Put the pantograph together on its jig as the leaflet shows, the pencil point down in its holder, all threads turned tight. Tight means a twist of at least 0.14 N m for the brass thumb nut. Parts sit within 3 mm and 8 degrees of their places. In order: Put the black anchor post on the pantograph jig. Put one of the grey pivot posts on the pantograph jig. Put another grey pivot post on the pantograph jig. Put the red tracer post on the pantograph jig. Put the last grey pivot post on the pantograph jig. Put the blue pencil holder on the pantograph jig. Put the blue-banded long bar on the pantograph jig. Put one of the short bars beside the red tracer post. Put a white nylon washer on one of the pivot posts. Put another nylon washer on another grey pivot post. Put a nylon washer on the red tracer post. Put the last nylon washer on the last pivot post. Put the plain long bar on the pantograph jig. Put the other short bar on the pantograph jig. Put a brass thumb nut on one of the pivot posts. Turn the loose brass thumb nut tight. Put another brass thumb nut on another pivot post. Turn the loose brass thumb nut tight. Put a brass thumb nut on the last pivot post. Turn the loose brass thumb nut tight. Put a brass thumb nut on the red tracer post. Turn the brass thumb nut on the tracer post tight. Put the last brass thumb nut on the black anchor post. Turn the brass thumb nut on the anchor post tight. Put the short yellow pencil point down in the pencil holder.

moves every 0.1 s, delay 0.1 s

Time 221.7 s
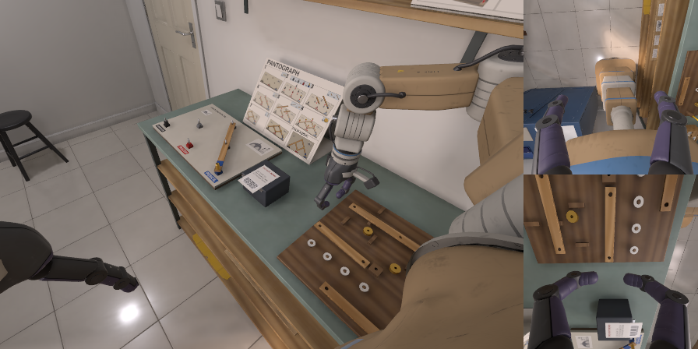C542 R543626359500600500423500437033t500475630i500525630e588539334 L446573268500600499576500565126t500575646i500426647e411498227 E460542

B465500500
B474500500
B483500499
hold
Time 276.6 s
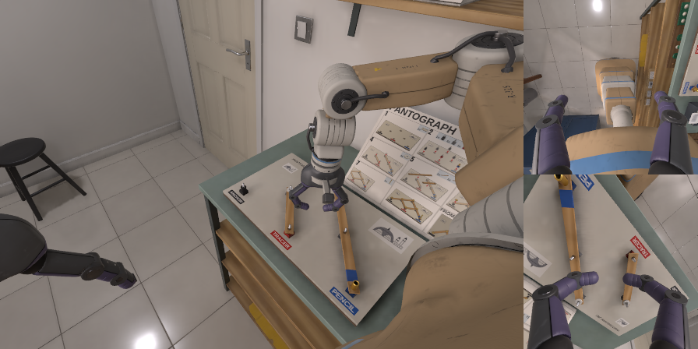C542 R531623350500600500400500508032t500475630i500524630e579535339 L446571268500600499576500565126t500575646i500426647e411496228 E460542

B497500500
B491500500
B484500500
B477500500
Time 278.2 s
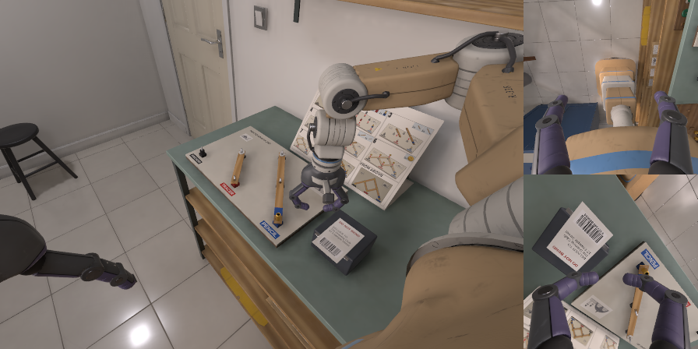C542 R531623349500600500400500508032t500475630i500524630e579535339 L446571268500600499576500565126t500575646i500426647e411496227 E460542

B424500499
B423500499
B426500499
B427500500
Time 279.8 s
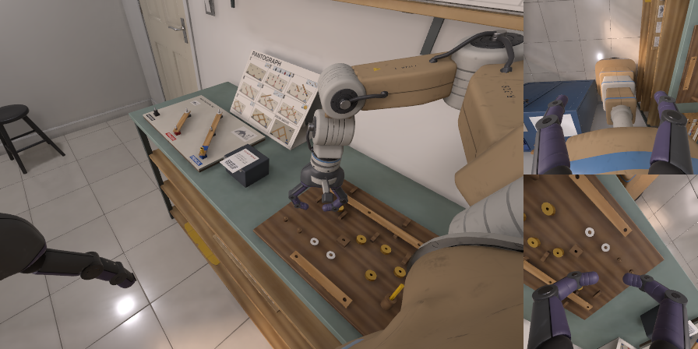C542 R530623350500600500400500508032t500475630i500524630e578535340 L446571269500600499576500565126t500575646i500426647e410496229 E460542

B491501500
hold
hold
hold
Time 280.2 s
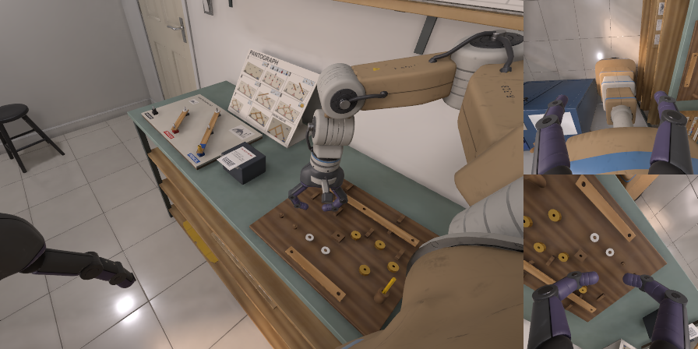C542 R531623350500600500400500508032t500475630i500524630e578535339 L446571268500600499576500565126t500575646i500426647e411496228 E460542

hold
hold
hold
hold
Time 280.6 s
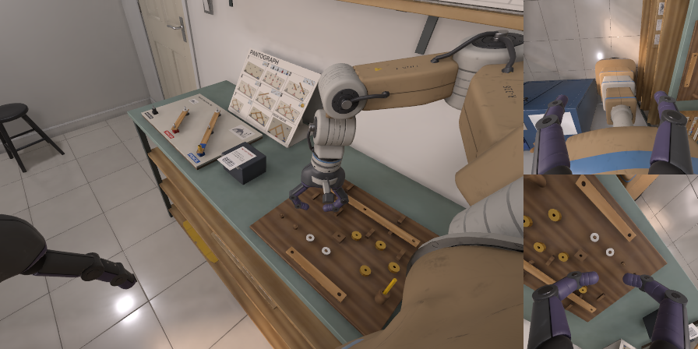C542 R531623350500600500400500508032t500475630i500524630e579535339 L446571268500600499576500565126t500575646i500426647e410496228 E460542

R500510499e496500502 Le499498503
R500524498
R501540499
R501549499
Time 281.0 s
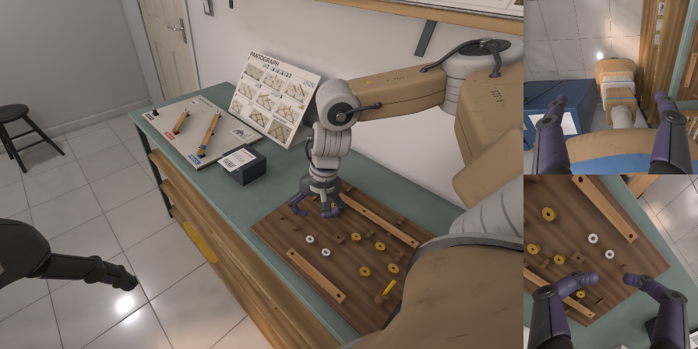C542 R531635350501600500400501508032t500475630i500524630e576539340 L446572268500600499576500565126t500575646i500426647e410497228 E460542

R501542499
R501531498
R500515498
R500504498
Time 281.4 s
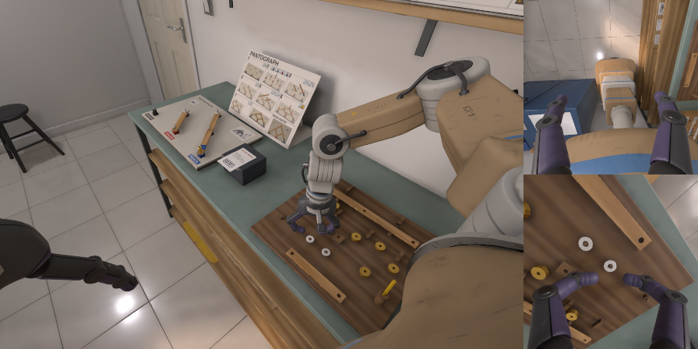C542 R531649350501600500400501508032t500475630i500524630e573546341 L446572268500600499576500565126t500575646i500426647e410497228 E460542

hold
hold
R500506499
R500513499
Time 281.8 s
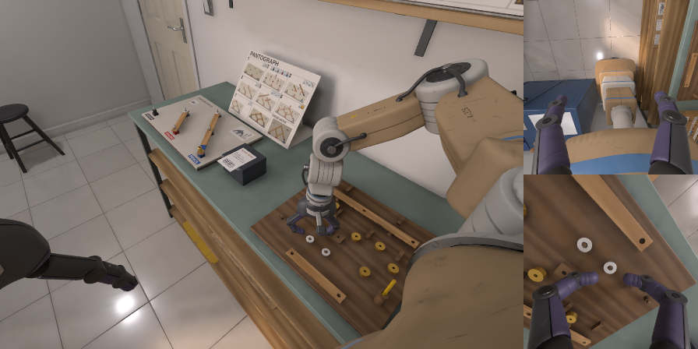C542 R531650350500600500400500509032t500475630i500524630e573546341 L446572268500600499576500565126t500575646i500426647e410497228 E460542

R500514498
R500511498
hold
R500501499
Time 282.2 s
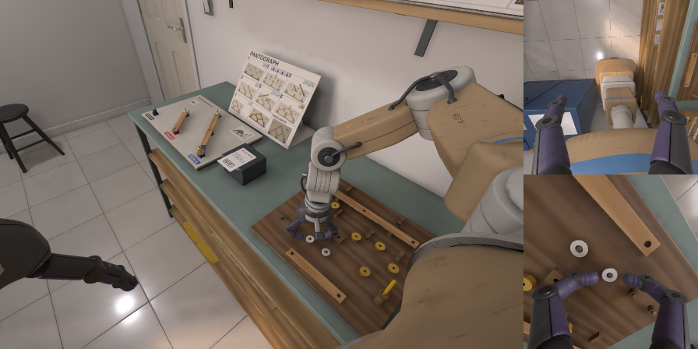C542 R531655349500600500400500508032t500475630i500524630e571549342 L446572268500600499576500565126t500575646i500426647e410497228 E460542

hold
Rt500507500i500495500
hold
Ri500495500
Ri500495500
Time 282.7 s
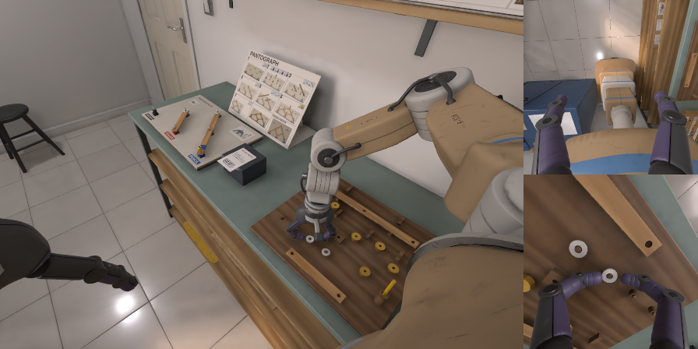C542 R531656350500600500400500508021t500482630i500520630e571549342 L446572268500600499576500565126t500575646i500426647e410497228 E460542

Rt500501500i500495500
Rt500502500i500495500
Rt500503500i500495500
Rt500500499i500498499
Rt500502498i500496497
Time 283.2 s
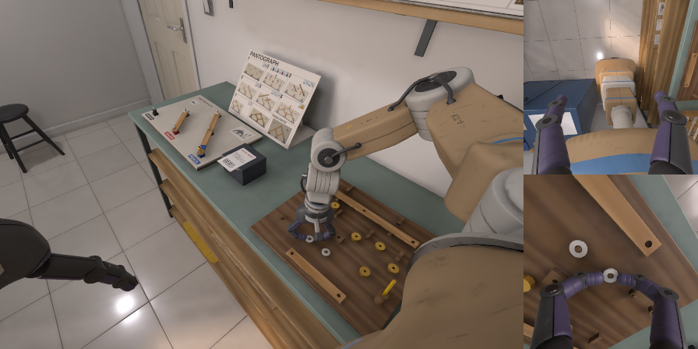C542 R531655350500600500400500508016t500483631i500515631e571549342 L446572268500600499576500565126t500575646i500426647e410497228 E460542

Ri500495497
Rt500504498i500494498
hold
hold
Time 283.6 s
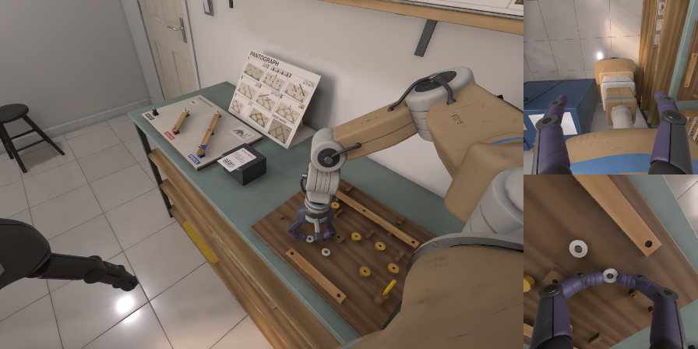C542 R531655350500600500400500508016t500483630i500515631e571549342 L446572268500600499576500565126t500575646i500426647e410497228 E460542

R500489498
R500477498e504487500
R500460499e511479498
R498445500e512476497
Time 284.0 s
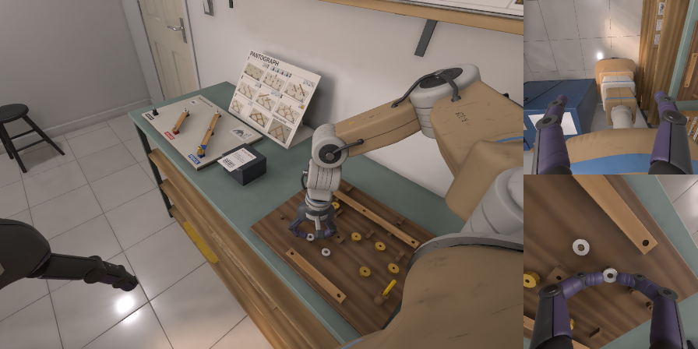C542 R531650349500600500400500508015t500483630i500515631e574545341 L446572268500600499576500565126t500575646i500426647e410497228 E460542

R489439506500500500500e502475500 Le502500501
R477445515e485475505
R461462527e461482511
R449483536e442491513
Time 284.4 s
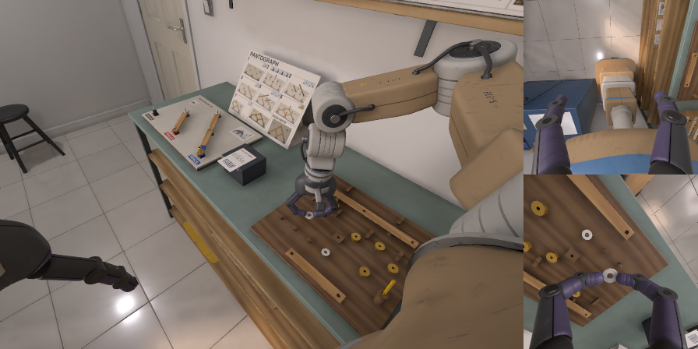C542 R525628355499600501400499508015t500483630i500515631e569536343 L446573268500600499576500565126t500575646i500426647e410497229 E460542

R444495540e430496509
R446497538
R457496530
R470497520
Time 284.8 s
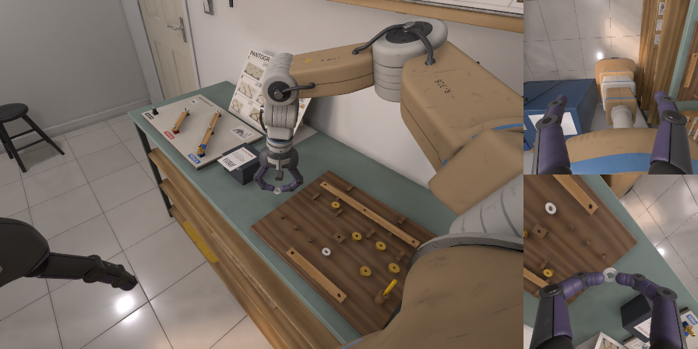C542 R503624370500600500400500508014t500483630i500514631e543533344 L446571268500600499576500565126t500575646i500426647e411496227 E460542

R485498510
hold
R500499499
hold
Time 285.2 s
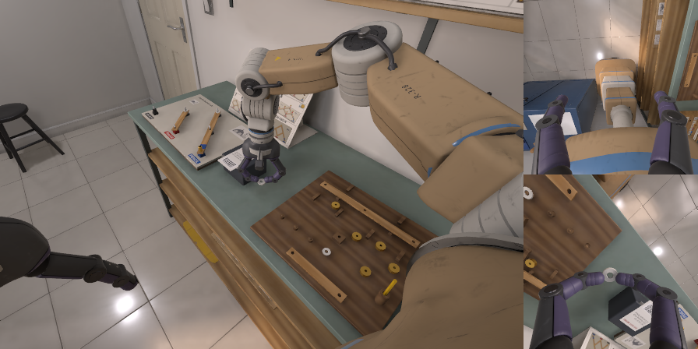C542 R498624374500600500400500508014t500483630i500514631e538534343 L446571268500600499576500565126t500575646i500426647e411496228 E460542

R500498498501500500500
R500498498 B501500500
B504500500
B508500500
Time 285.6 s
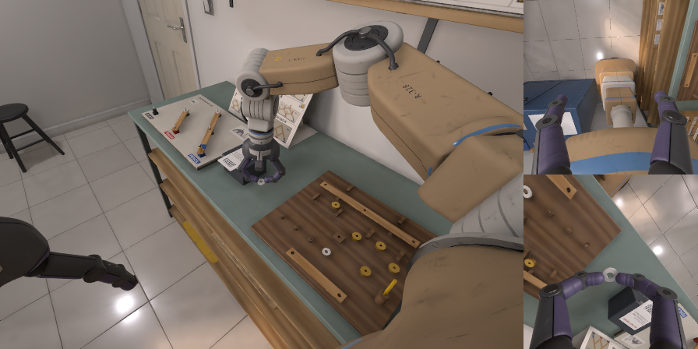C542 R497624375500600501400500508014t500483630i500514631e537534344 L446571268500600499576500565126t500575646i500426647e410496228 E460542

B511500500
B514500500
B518500500
B521500500
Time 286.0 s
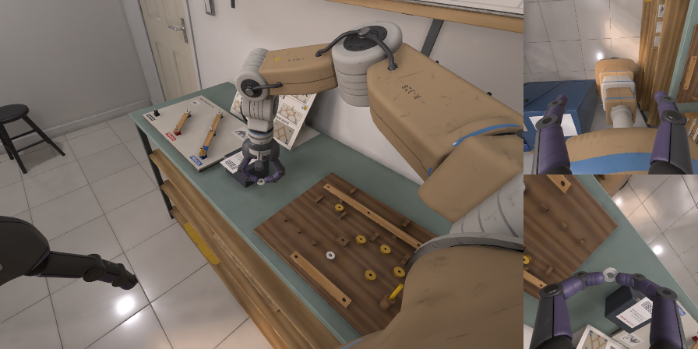C542 R497624375500600501400500508014t500483630i500514631e537534344 L446572268500600499576500565126t500575646i500426647e410497229 E460542

B524500500
B526500500
B530500500
B533500500
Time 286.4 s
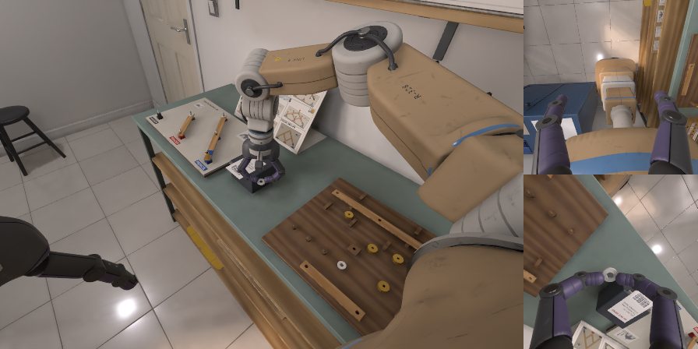C542 R497624375500600501400500508014t500483630i500514631e536534345 L446571268500600499576500565126t500575646i500426647e409497229 E460542

B534500500
B537500500
B539500500
B541500500
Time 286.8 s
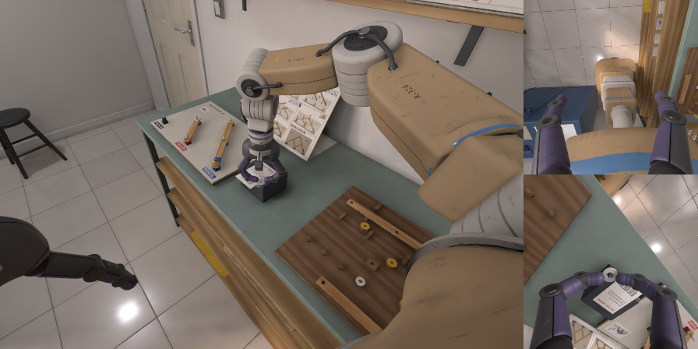C542 R497624375500600501400500508014t500483630i500514631e536534345 L446571268500600499576500565126t500575646i500426647e409496230 E460542

B542500500
B544499500
B545499500
B547500500
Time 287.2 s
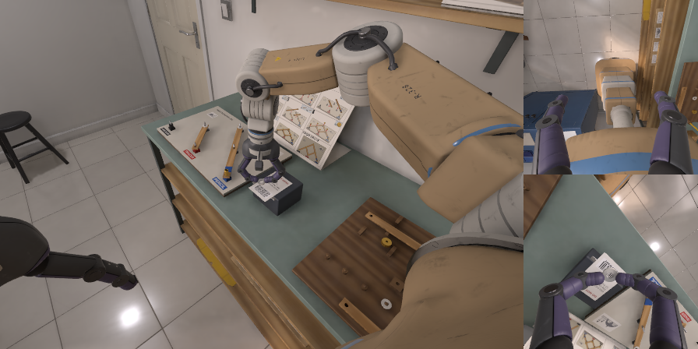C542 R497624375500600501400500508014t500483630i500514631e536534346 L446571268500600499576500565126t500575646i500426647e409496230 E460542

B547500500
B548500500
B547500500
B547500500
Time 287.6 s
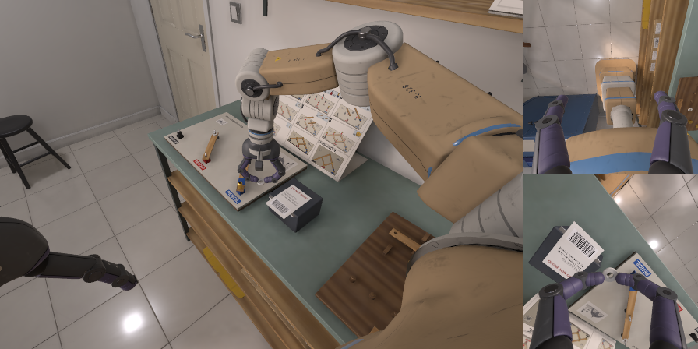C542 R497624374500600501400500508014t500483630i500514631e536534345 L446571268500600499576500565126t500575646i500426647e409496229 E460542

B548500500
B547500500
B547500500
B545500500
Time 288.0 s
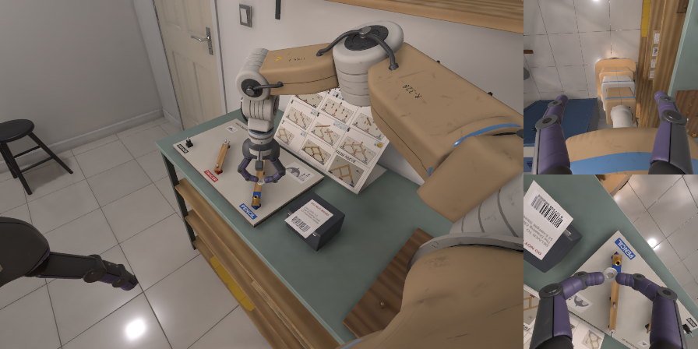C542 R497624375500600501400500508014t500483630i500514631e536534345 L446571268500600499576500565126t500575646i500426647e409496230 E460542

B544500500
B544500500
B541500500
B540500500
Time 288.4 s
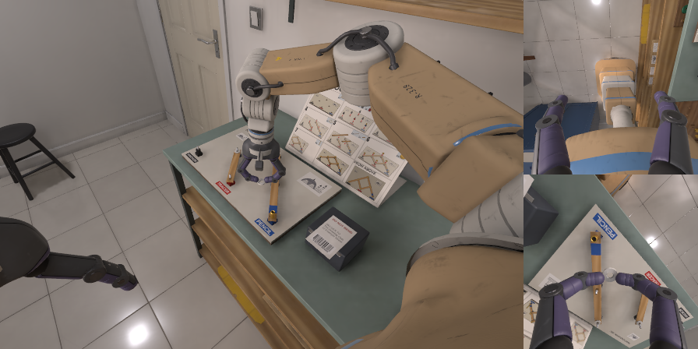C542 R497624375500600501400500508014t500483630i500514631e537534345 L446571268500600499576500565126t500575646i500426647e410496229 E460542

B538500500
B537499500
B534499500
B531500500
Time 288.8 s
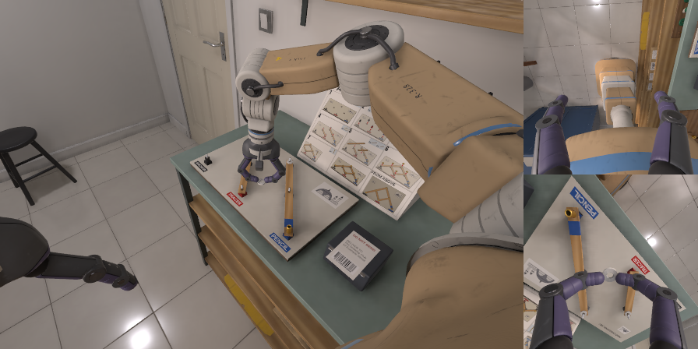C542 R497624375500600501400500508014t500483630i500514631e537534345 L446571268500600499576500565126t500575646i500426647e410496229 E460542

B528500500
B525500500
B523500500
B519500500
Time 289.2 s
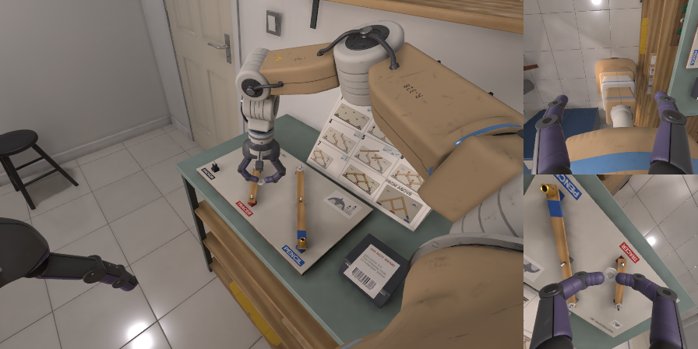C542 R497624374500600501400500508014t500483630i500514631e537534344 L446571268500600499576500565126t500575646i500426647e410496228 E460542

B516500500
B514500500
B510500500
B506500500
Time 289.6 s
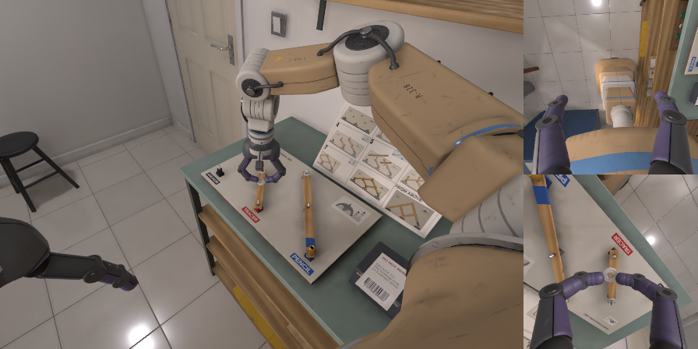C542 R498624374500600501400500508014t500483630i500514631e538534343 L447571268500600499576500565126t500575646i500426647e411496228 E460542

B503500500
hold
hold
R500507498
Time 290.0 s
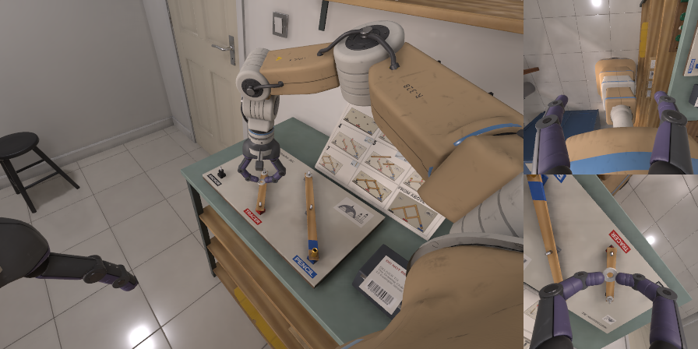C542 R497624374500600501400500508014t500483630i500514631e538534343 L446571268500600499576500565126t500575646i500426647e411496228 E460542

R499516498500500501500
R499526497
R499531497500500501500
R499528497
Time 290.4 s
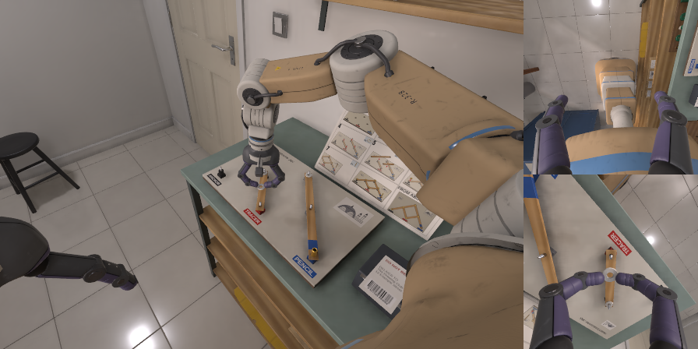C542 R497633374499600501400499508014t500483630i500514631e537541343 L446571268500600499576500565126t500575646i500426647e411496228 E460542

R499519497500499501500
R499509497
R500502498500500501500
hold
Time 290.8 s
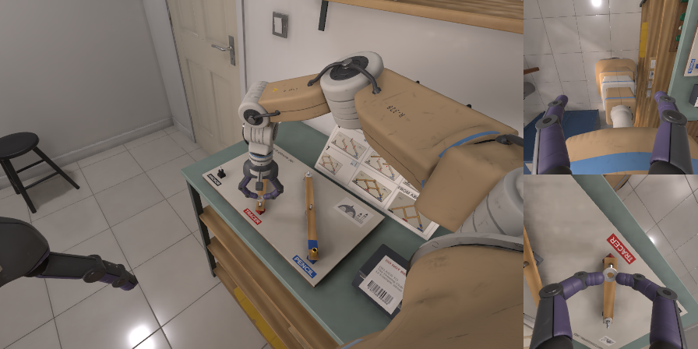C542 R497640374498600500400498507014t500483630i500514631e536544343 L446571268500600499576500565126t500575646i500426647e411496228 E460542

hold
R500504498
R500509498
R500511498
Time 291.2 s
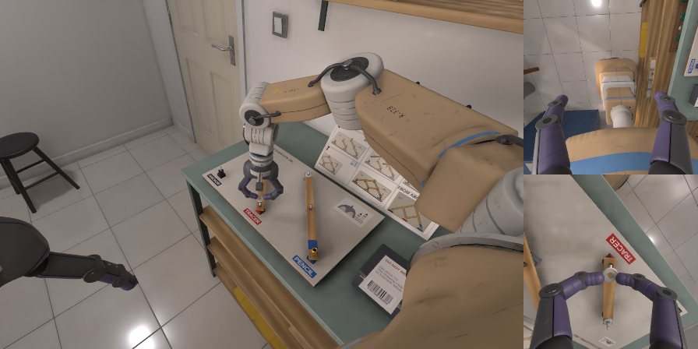C542 R497642374498600500400498508014t500483630i500514631e535546343 L446571268500600499576500565126t500575646i500426647e411496228 E460542

R500509498
R501508498
R500507498
hold
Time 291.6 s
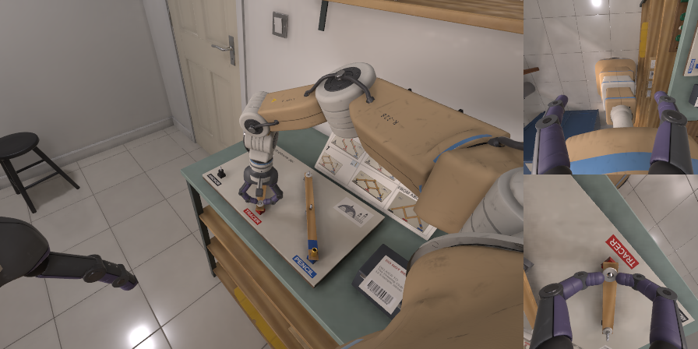C542 R497646374498600500400498508014t500483630i500514631e534549342 L446571268500600499576500565126t500575646i500426647e411496228 E460542

hold
R501498498
Ri500494497
hold
hold
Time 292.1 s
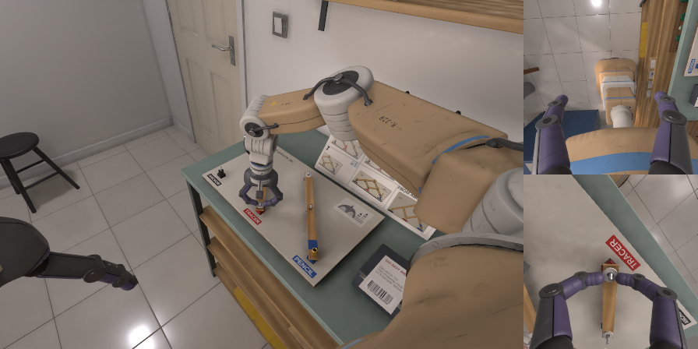C542 R497648374498600500400498508014t500483630i500514631e534549342 L446571268500600499576500565126t500575646i500426647e411496228 E460542

R500499498
R500500498t500503499i500495498
R500500498t500501499i500498499
Rt500499500i500501500
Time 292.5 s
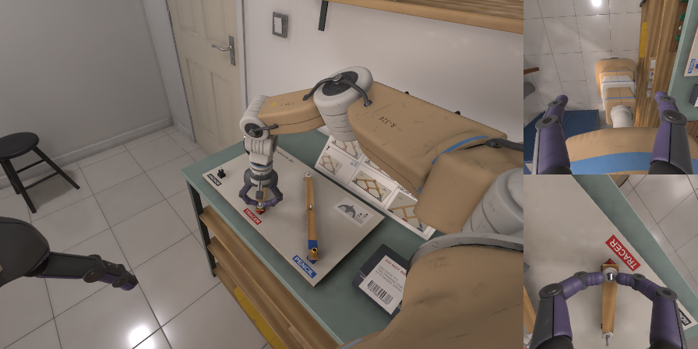C542 R497648374498600500400498508014t500483630i500514631e534550342 L446571268500600499576500565126t500575646i500426647e411496228 E460542

Rt500497500i500504500
Rt500494500i500506500
Rt500493500i500509500
hold
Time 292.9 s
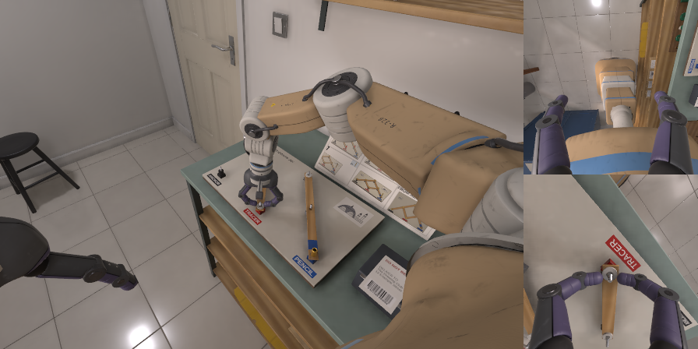C542 R497648374498600500400498508023t500479630i500518631e534550342 L446571268500600499576500565126t500575646i500426647e411496228 E460542

hold
hold
hold
R501497498
R501489498
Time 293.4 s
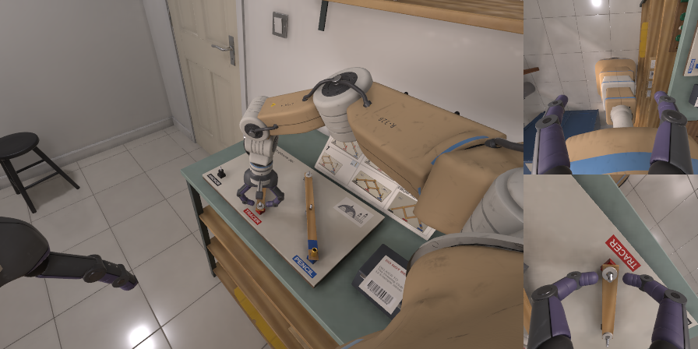C542 R497648374498600500400498508032t500475630i500524631e534550342 L446571268500600499576500565126t500575646i500426647e411496228 E460542

R500477498
R500462498
R503452496
R517453486e528467504
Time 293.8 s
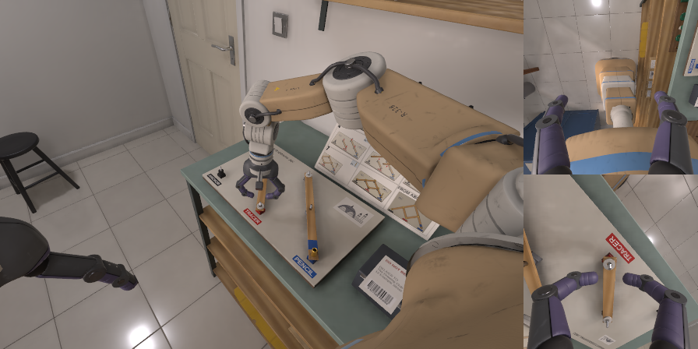C542 R497635374497600500400497508032t500475630i500524631e538541344 L446571268500600499576500565126t500575646i500426647e411496228 E460542

R532459475e545471503
R546475466499500498500
R552490462
R553499461
